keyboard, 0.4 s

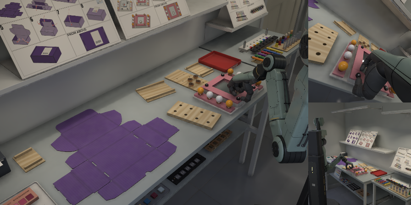R 378 778 1155, -1 100 1, -57 -2 82, 15, tips 22 32 128, 23 80 131, 8 52 89, -13 48 80. Base. Camera 1623, -1 57 82, 100 2 0

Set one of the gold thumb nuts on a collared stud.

> a30 r17 w50 q2 z7 thumb 0 -3 0 index -1 2 0
